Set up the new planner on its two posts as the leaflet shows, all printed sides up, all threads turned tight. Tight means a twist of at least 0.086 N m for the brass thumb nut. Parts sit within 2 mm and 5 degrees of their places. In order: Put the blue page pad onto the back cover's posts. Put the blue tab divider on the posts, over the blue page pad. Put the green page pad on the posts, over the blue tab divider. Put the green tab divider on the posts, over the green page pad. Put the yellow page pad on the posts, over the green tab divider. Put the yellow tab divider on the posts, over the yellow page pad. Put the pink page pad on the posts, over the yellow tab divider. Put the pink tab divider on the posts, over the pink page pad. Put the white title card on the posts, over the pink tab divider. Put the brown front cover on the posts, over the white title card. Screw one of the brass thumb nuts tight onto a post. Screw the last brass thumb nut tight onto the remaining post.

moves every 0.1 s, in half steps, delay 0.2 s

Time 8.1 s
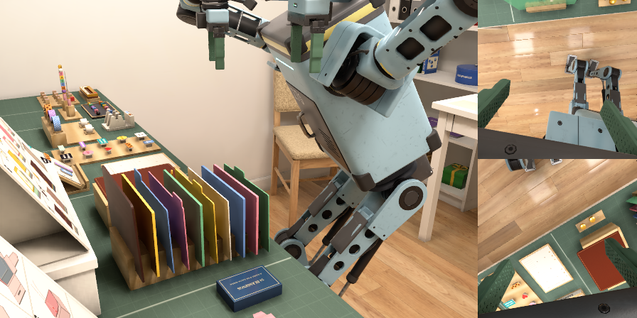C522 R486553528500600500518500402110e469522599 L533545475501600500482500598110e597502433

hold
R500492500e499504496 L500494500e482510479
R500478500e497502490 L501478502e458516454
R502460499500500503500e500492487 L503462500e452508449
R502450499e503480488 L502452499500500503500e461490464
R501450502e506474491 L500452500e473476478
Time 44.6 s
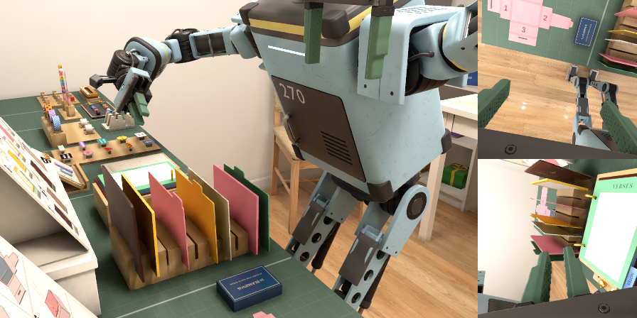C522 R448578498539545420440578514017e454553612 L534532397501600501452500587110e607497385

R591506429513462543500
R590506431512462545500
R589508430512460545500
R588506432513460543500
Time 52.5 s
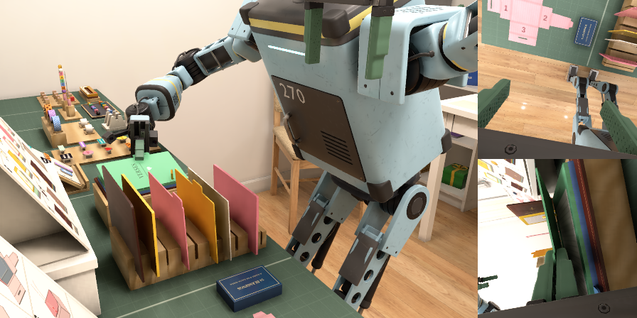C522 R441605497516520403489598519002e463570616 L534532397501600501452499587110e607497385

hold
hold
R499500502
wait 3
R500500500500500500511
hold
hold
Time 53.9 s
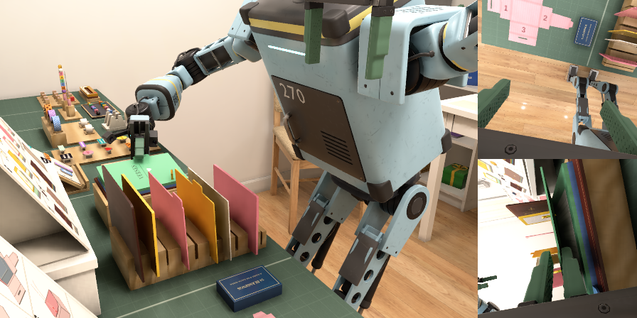C522 R441605497516520403489598519013e464569617 L534532397501600501452499587110e607497385

R481492535500500500504
R487490525
R493474512501498503500
R500452504502492508500
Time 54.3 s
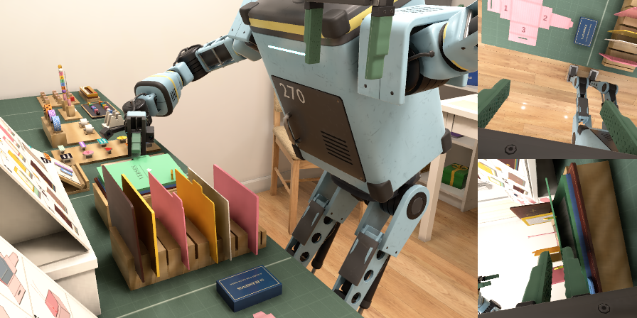C522 R437603505516521403489598519017e465566620 L534532397501600501452499587110e607497385

R504430502506484517500
R507412499508476527500
R508404493510468535500
R512404479512462541500e462470470
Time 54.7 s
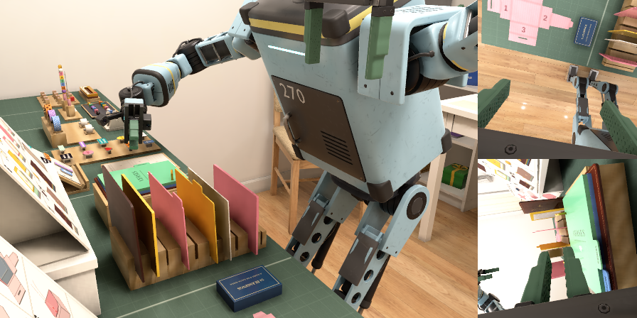C522 R437592505522525406479596521017e463559621 L534532397501600501452499587110e607497385

R515414456511462542500
R520432431511462542500
R523456412513460543500
R525480400513460543500
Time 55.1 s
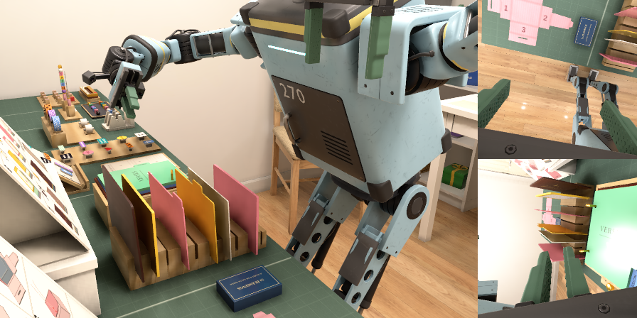C522 R439573498536541416447583517017e453555610 L534532397501600501452500587110e607497385

R525498393513462543500
R525504393513462543500
R524506394511460542500e463468359
R522506393511460542500
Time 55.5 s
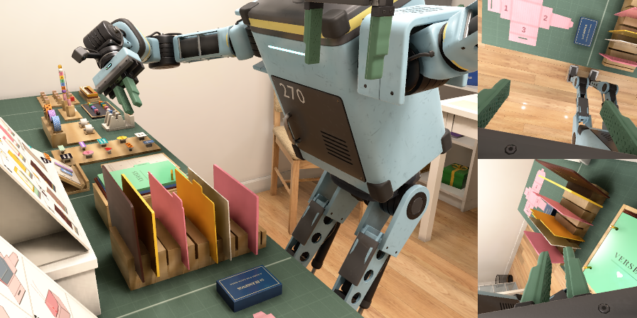C522 R445569477542561433420560504017e440553582 L534532397501600501452500587110e607496385

R520506392513462543500
R520506392513462543500
R519508394511462542500
R520510397511462542500
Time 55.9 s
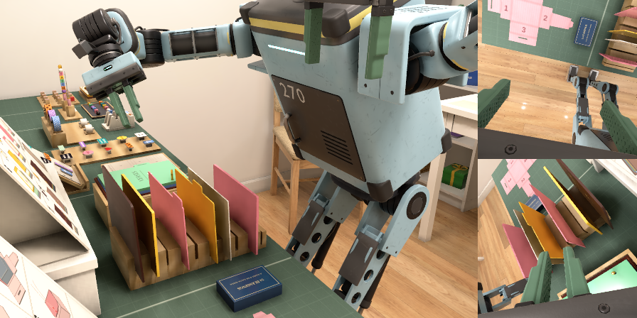C522 R449570451535581454407529479017e437544550 L534532397501600501452500587110e607496385

R516518408510466540500
R513528427507472533500
R506534451504480523500
R503534474502490513500
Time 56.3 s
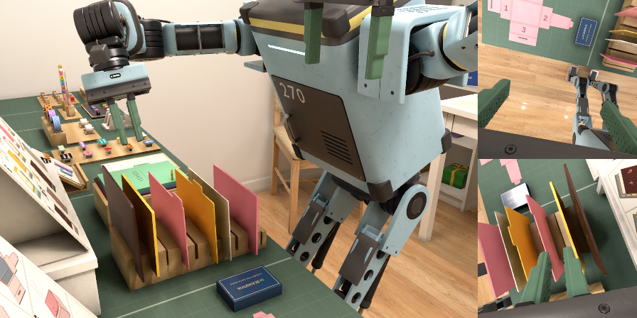C522 R453573433522592467409507458017e445537524 L534532397501600501452500587110e607496385

R499528490500496504500
R499516497
R500506500500500500500
hold
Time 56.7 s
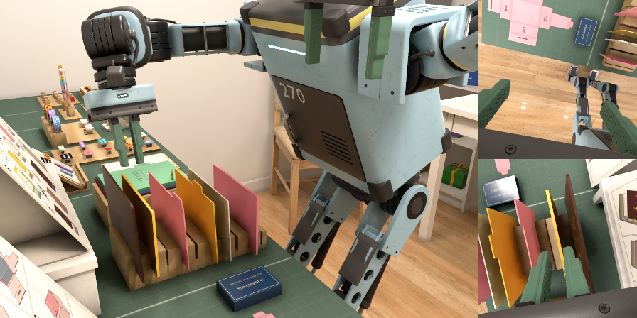C522 R453580428517594470413500451017e447538520 L534532397501600501452499587110e607496385

hold
hold
R498508499
R498516499
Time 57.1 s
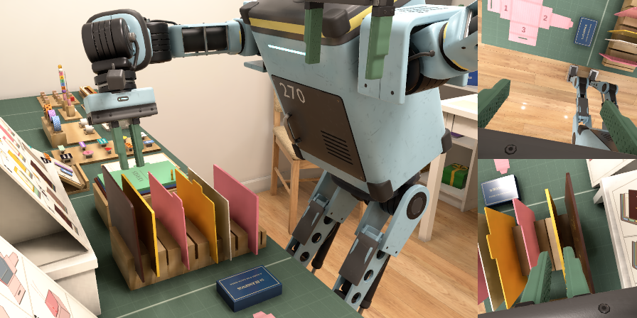C522 R453580428517594470413500452017e448539520 L534532397501600501452499587110e607496385

R500530500
R500544500
R498550499
R498548499
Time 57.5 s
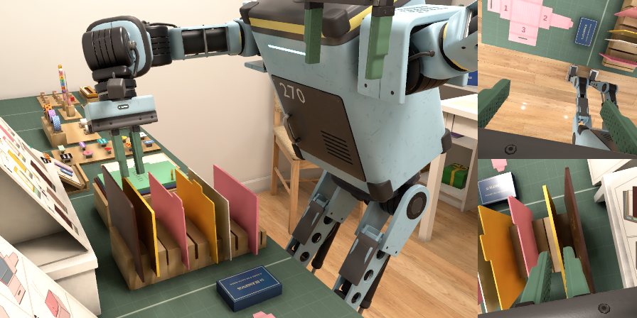C522 R453586428517594470413500452017e447542521 L534532397501600501452499587110e607496385

R500536500
R500522500500500500484
R500508500
hold
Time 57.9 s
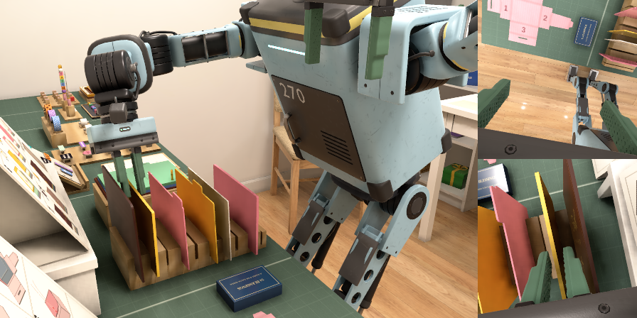C522 R453594428517594470413500452011e448546521 L534532397501600501452499587110e607496385

hold
hold
R500490500
R500472500
R500434500
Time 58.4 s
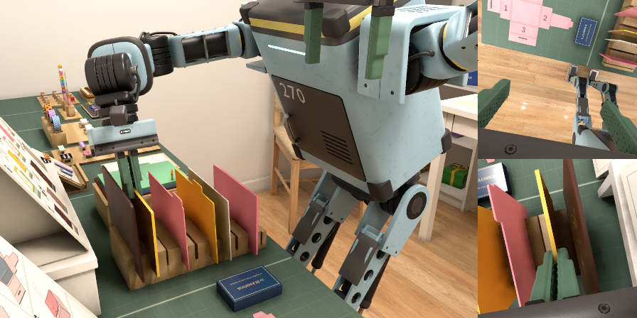C522 R453594428517594471413500452004e448546521 L534532397501600501452499587110e607496385

R502402501
R500382504
R497380510
R487384525499502497500
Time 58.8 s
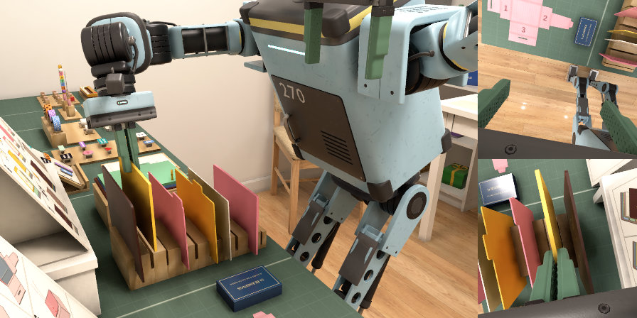C522 R453575428517594470413500452004e448536520 L534532397501600501452499587110e607496385

R477400542498504495500
R468432562496512486500
R468466576493520476500
R472488585490528465500
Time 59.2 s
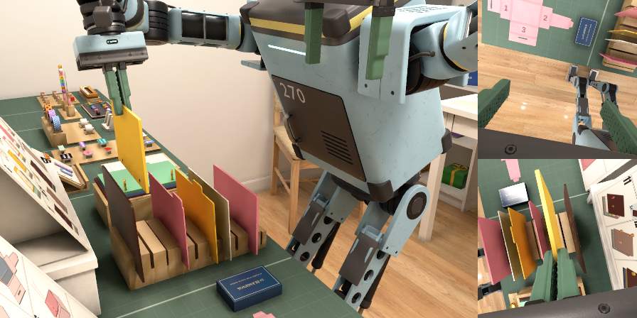C522 R449554436520593468411504456004e445527527 L534532397501600501452499587110e607496385

R481494588489534458500
R489494590488538455500e471546628
R496494594487540454500
R497494597488538452500
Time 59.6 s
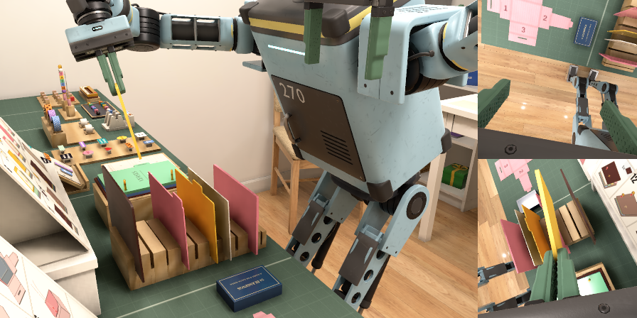C522 R444552455535581454407527477004e437535551 L534532397501600501452499587110e607497385

R497496597488538452500
R497508597488538452500
R496522598487538454500
R494544595487538454500
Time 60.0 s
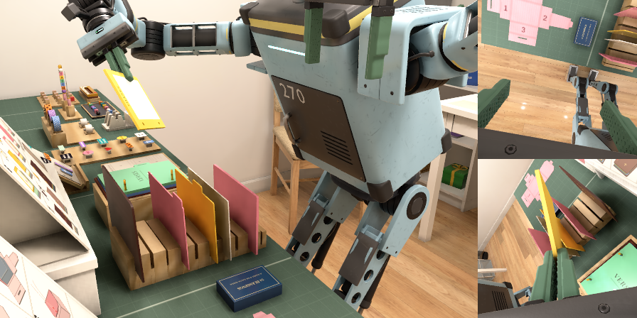C522 R444552476544562435418558499004e438547581 L534532397501600501452499587110e607497385

R491566586487538454500
R493584567488538452500
R493592546487538454500
R494596524488538455500e551520557
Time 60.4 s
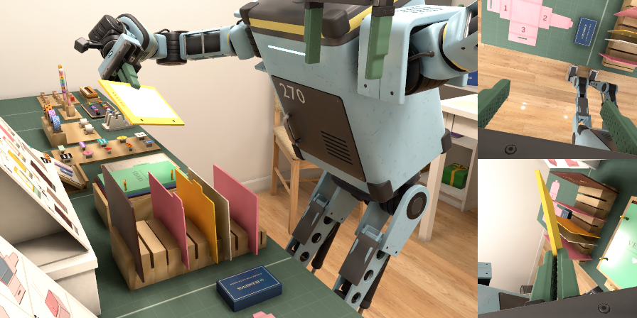C522 R442565494540539417445582513004e452556609 L534532397501600501452499587110e607497385

R493596508488538455500
R494594499488534459500
R494590499490530465500
R494574499493522476500
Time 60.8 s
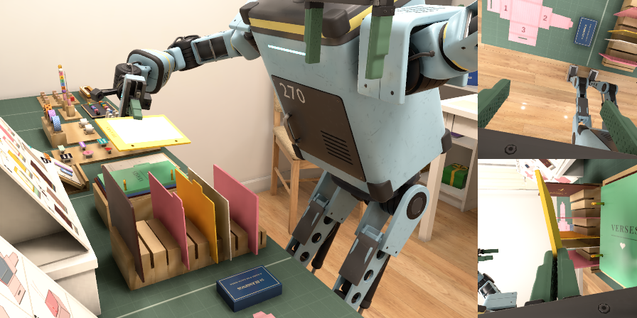C522 R441585497525520405478596515004e461562618 L534532397501600501452499587110e607497385

R496554498496512486500
R498532499498504495500
R500516500499502497500
hold
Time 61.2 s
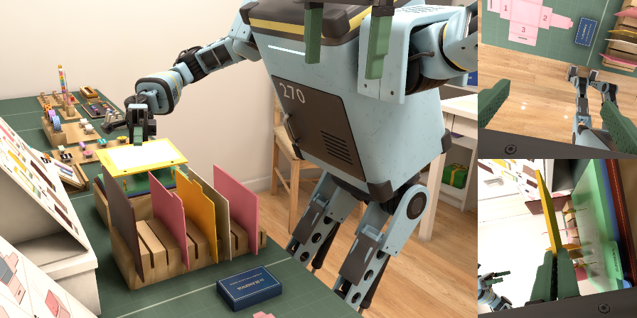C522 R441598497516514402492599513004e465570617 L534532397501600501452499587110e607497385

hold
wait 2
R498502499
R498504499
R499504497
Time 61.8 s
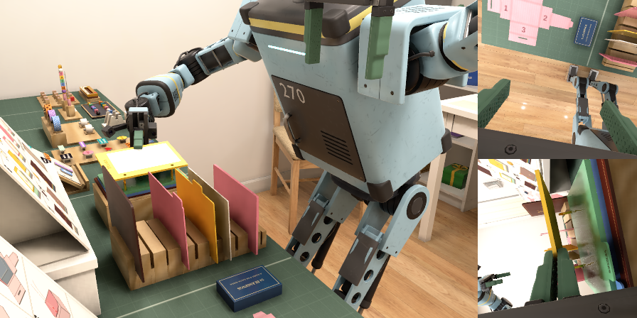C522 R441598497516514402493599513004e465570617 L534532397501600501452499587110e607497385

R500506500
R500506500
R500508500
R500510500
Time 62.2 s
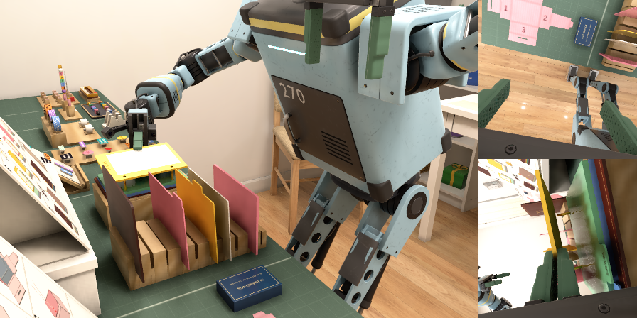C522 R440600497516514402493599513004e465571617 L534532397501600501452499587110e607497385

R500512500
R501514498504500502500
R501516498507500504500
R500512500507500504500
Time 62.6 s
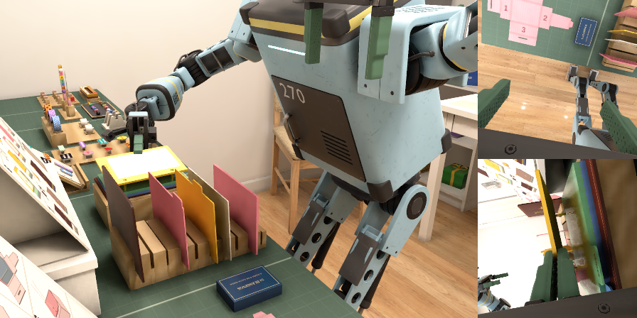C522 R440602497516514402493599513004e465572616 L534532397501600501452499587110e607497385

R500508500505500503500
R501506498
hold
R500500500
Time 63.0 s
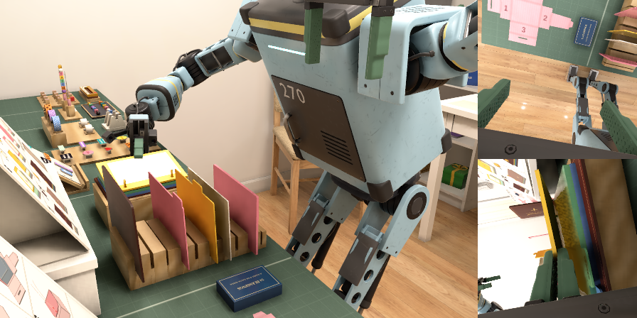C522 R440605497516519403490598518004e464571616 L534532397501600501452499587110e607497385

hold
R500500500500500500510
R500500500500500500509
hold
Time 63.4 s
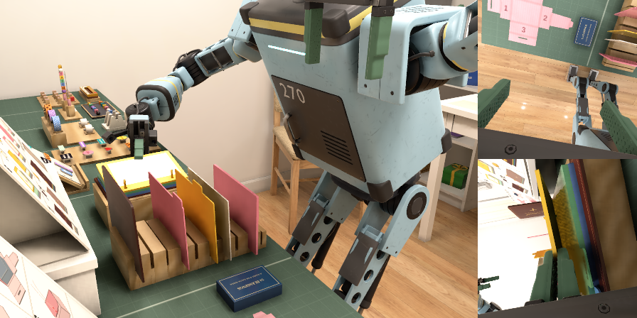C522 R440605497516519403490598518005e464571616 L534532397501600501452499587110e607497385

hold
R499500502
R495498509
R490496518
R485494528
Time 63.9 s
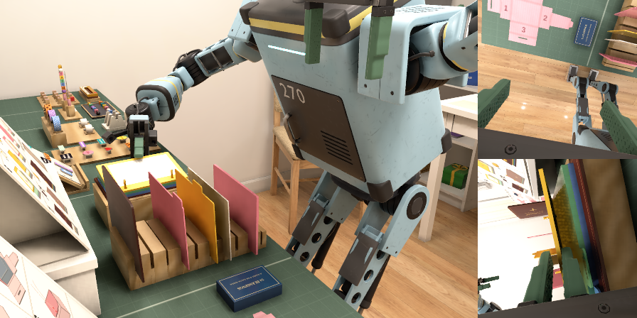C522 R440604498516519403490598518013e464571616 L534532397501600501452499587110e607497385

R480494537500500500504
R483492532
R490488518501500503500
R496470507501496507500
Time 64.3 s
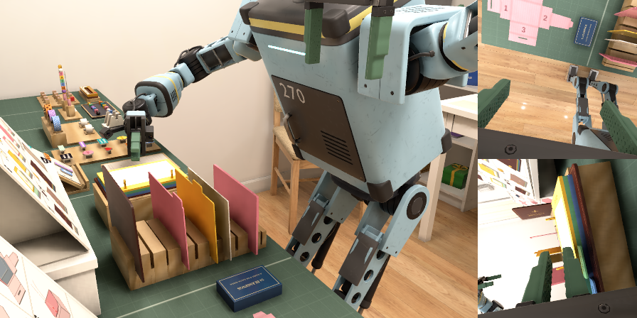C522 R436603505515520403490598518017e466568620 L534532397501600501452499587110e607497385

R502450501503488511500
R504432500506480522500
R507424499509472533500
R516422491511466538500
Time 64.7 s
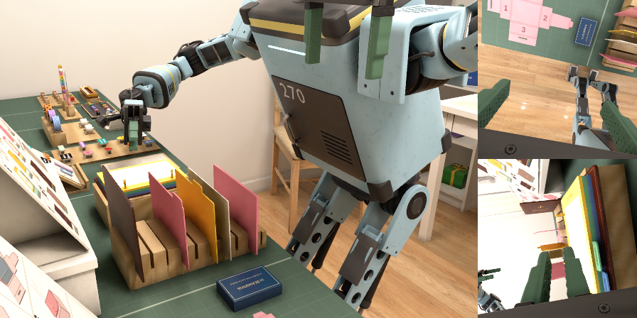C522 R437591505523525406476595519017e464562621 L534532397501600501452499587110e607497385

R524424477514462542500
R537438454513460543500
R546454434513460543500e441496429
R553476420513460543500
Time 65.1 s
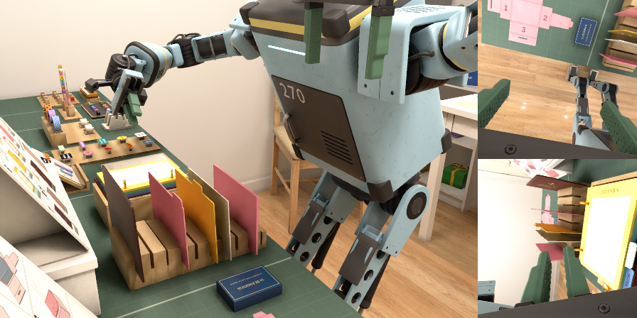C522 R441578500536540416447583517017e457558614 L534532397501600501452500587110e607496385

R559492414513460543500
R560504412513462543500
R557508413513462543500
R555506412513462543500
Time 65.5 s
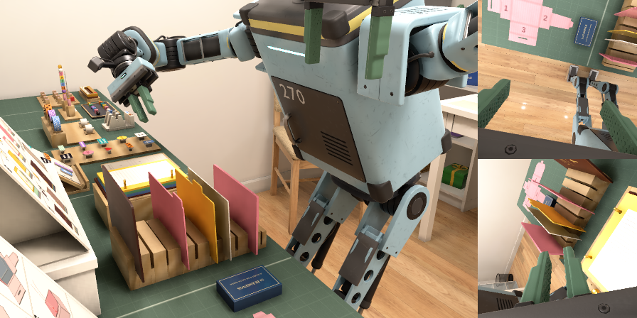C522 R455575479542563435418557502017e444558592 L534532397501600501452500587110e607497385

R555506412512460545500
R553506413512460545500
R553506413511462542500
R552508414512462541500e508450361
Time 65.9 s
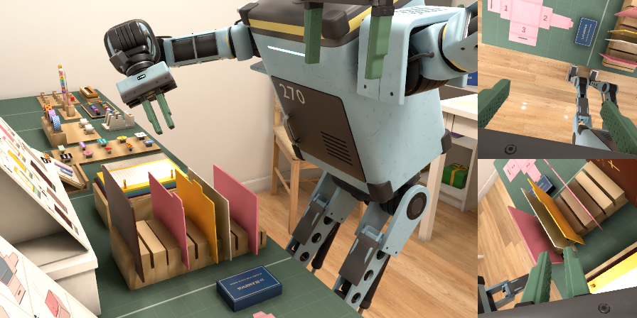C522 R465576463537579451407532482017e437553563 L534532397501600501452500587110e606497385

R549514420512464541500
R539522433509468537500
R530532450507476529500
R516532470504486518500
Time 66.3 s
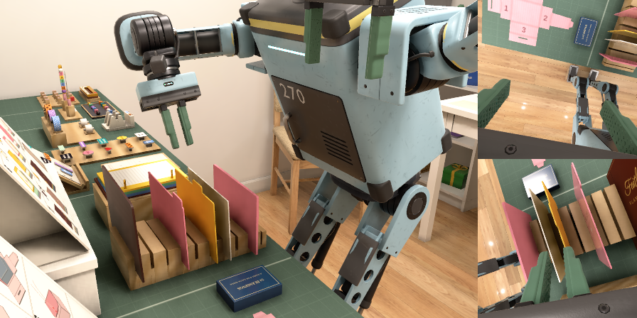C522 R476580444520593468410505456017e440544536 L534532397501600501452499587110e607497385

R507530488502492508500
R500522496
R501512498
hold
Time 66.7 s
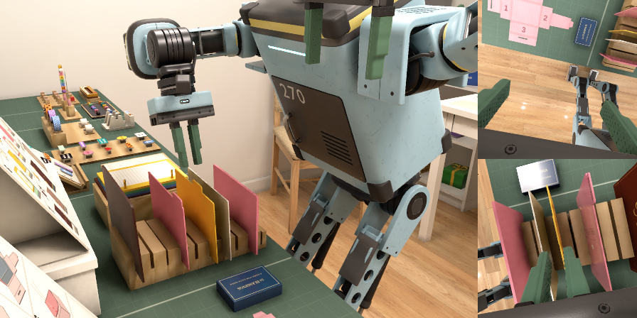C522 R477586441517594471413500451017e443544529 L534532397501600501452499587110e607497385

hold
hold
R500508500
R500520500
R500540500
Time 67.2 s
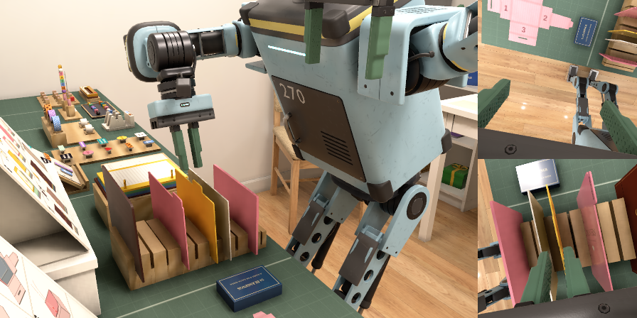C522 R478587441517594471413500451017e443545529 L534532397501600501452499587110e607497385

R500552500
R500544500
R497528501500500500483
R498512499
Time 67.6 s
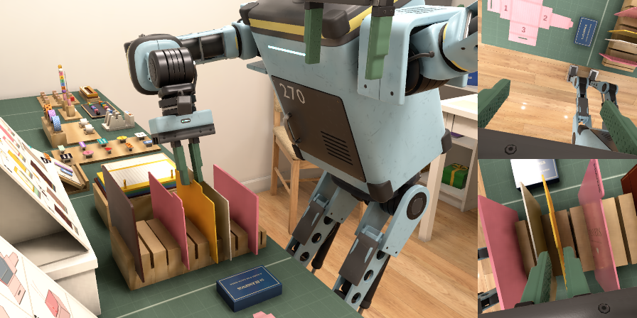C522 R478596441517594471413501451017e443550530 L534532397501600501452499587110e607497385

hold
hold
R500498500
R502488501
R502472501
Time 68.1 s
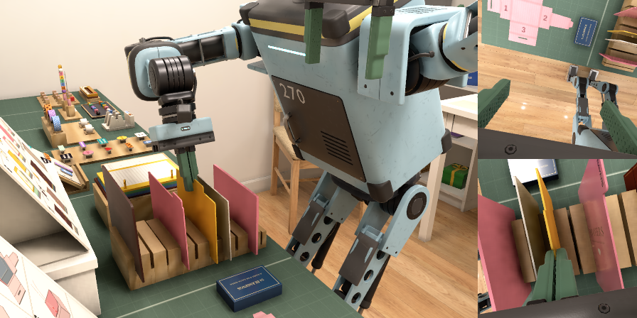C522 R477597441517594471413501451001e443551530 L534532397501600501452499587110e607497385

R502436501
R502404501
R500384504
R497380510
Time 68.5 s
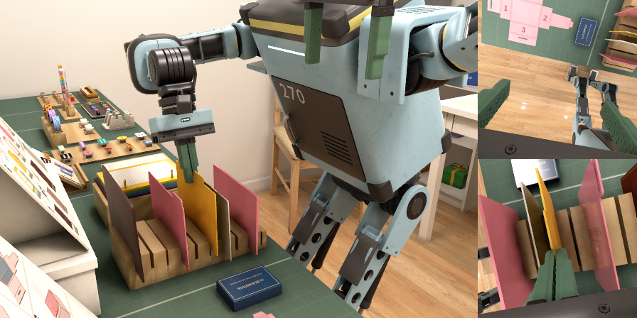C522 R478588442517594471413500451001e443544529 L534532397501600501452499587110e607497385

R487384525498502499500
R477398542498504495500
R466432561496512486500
R461466570493520476500
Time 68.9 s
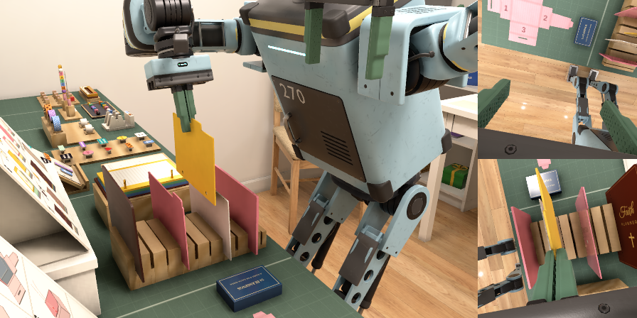C522 R476563445517594470412501452001e442532533 L534532397501600501452499587110e607497385

R459488575490530465500e473536608
R457494574489536458500e480544619
R458494573488538455500e490548622
R456494572487538454500
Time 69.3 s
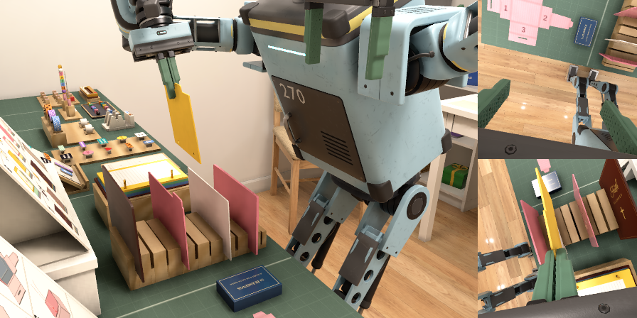C522 R467555460529587460407517468001e436538555 L534532397501600501452499587110e607497385

R454496571487538454500
R452496572487538454500
R452506572487538454500
R452520572488538452500
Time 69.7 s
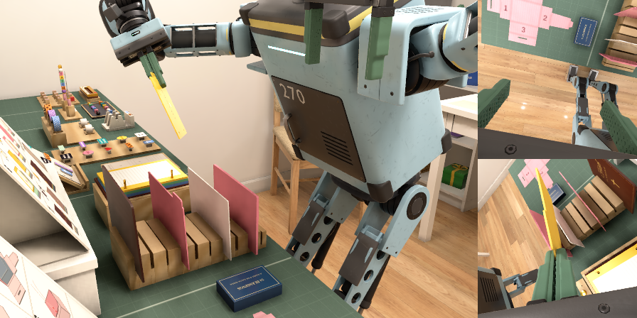C522 R456554478543567439414550494001e439548581 L534532397501600501452499587110e607497385

R452542567488538452500
R454560564488538455500
R460576551488540455500
R470586534487540454500e556518569
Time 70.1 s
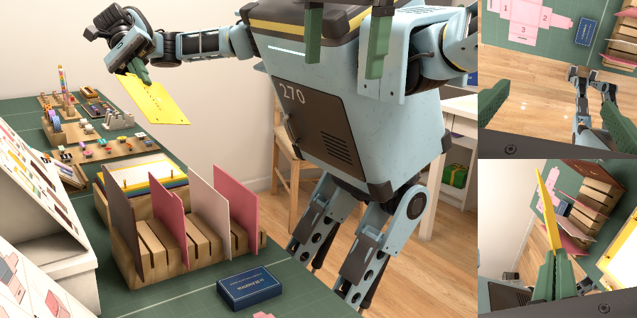C522 R446562493542545421437577510001e450557605 L534532397501600501452499587110e607497385

R480590516487538454500
R486592504488538455500
R492590498488536459500
R495582497490530465500
